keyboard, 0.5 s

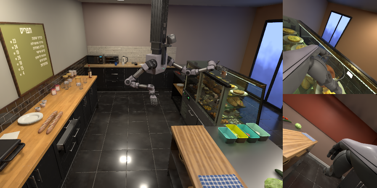R 182 854 1651, 5 82 -57, 8 -58 -81, 35, tips 15 22 124, 23 71 125, 5 71 125, -13 71 122, -33 72 109. L 1154 521 2095, 78 50 -39, -45 0 -89, 96, tips 15 12 123, 26 -105 125, 5 -106 125, -16 -105 122, -40 -101 104. Base. Camera 1287, 1 39 92, 100 -2 0

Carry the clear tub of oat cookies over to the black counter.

L> a1 f2 x13 thumb 0 -7 0 index -1 8 0 middle 0 8 0 ring 1 7 0 little 1 3 2
